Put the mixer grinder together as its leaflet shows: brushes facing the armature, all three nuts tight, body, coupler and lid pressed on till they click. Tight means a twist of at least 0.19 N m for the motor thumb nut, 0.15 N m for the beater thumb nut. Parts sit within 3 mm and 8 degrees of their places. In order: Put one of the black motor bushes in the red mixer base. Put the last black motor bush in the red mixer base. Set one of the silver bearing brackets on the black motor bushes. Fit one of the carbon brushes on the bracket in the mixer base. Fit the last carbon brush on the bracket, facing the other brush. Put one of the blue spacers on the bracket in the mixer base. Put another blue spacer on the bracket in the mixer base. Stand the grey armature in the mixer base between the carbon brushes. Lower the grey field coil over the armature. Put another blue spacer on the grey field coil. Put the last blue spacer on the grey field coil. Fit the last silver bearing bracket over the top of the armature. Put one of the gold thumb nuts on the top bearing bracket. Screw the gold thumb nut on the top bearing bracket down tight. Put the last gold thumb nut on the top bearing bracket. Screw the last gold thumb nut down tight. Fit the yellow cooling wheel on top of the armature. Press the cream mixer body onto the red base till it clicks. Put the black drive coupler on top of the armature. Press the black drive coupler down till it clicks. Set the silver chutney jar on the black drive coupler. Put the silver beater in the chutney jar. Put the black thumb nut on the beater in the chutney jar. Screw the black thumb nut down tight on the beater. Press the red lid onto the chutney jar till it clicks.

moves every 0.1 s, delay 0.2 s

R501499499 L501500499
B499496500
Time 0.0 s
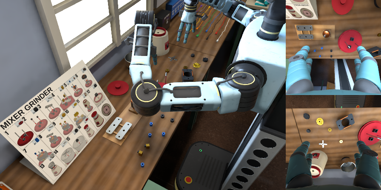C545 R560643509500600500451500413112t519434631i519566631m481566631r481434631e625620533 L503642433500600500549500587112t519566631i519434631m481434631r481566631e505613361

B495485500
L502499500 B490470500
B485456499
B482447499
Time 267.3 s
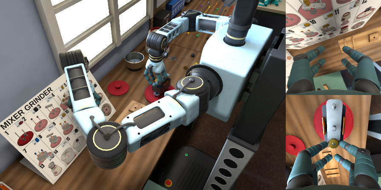C545 R516669444500600500578500438027t518479630i519522631m481510628r481489628e562622504 L448652386501600500576500565043t519530631i519470631m481471631r481530631e481610319

Rm500505501r500495501
Rr500497501
Rm500502501r500498501
hold
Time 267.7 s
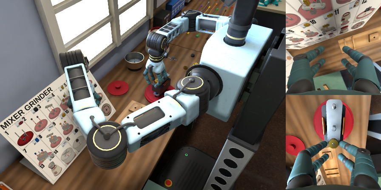C545 R516669444500600500578500438028t519478631i519522631m481520630r481480630e562622504 L448652386501600500576500565043t519530631i519470631m481471631r481530631e481610319

R501499500
R501496500
R501492500
R503485502500499501500
R504479504500496501500t500496500i500504500m500504500r500496500
R507474509500492500500
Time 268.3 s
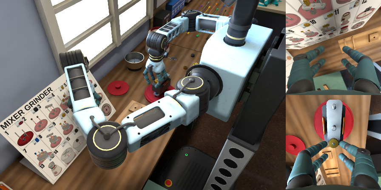C545 R516669444500600500578500438028t519478631i519522631m481522631r481478631e562621504 L448652386501600500576500565043t519530631i519470631m481471631r481530631e481610319

R509473513500487500500i500503500
R513477518500482500500e515484515
R515482521500478500500e518481516
R516489524500476500500e522485517
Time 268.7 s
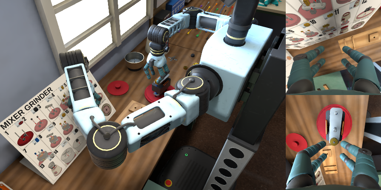C545 R517661446500600500582500443035t519474631i519526631m481526631r481474631e563618506 L448652386501600500576500565043t519530631i519470631m481471631r481530631e482610319

R516494525500475500500e524490517
R517497526500475499500 Le499499500
R517499526500474499500
R517500526500474500500
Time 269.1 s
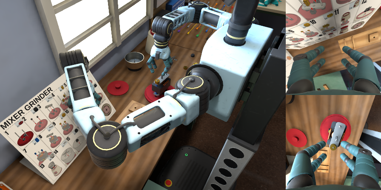C545 R522657453499600500594501466036t519474631i519526631m481526631r481474631e570613512 L448652386501600500576499565043t519530631i519470631m481471631r481530631e482609319

R517502526500474500500
R517505527501475500500
R517508527501475500500
R517512527501475500500
